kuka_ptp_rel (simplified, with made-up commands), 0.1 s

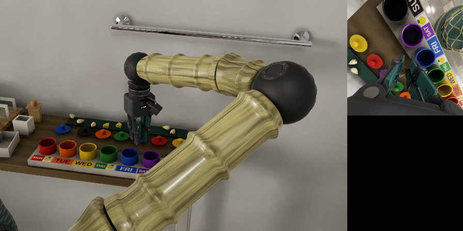R joints 137 46 47 114 -64 -74 11, 665 -234 81, 2 0 -100, -65 76 -1, 16. Torso joints 418. Camera -300 -463 714, 87 11 -49, 16 -99 5

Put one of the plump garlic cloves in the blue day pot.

PTP_REL {A1 0.67, A2 0.93, A3 -0.21, A4 2.28, A5 -0.50, A6 0.22, A7 1.39}
GRIP(13.9)
SET_torso({t1 2.6})
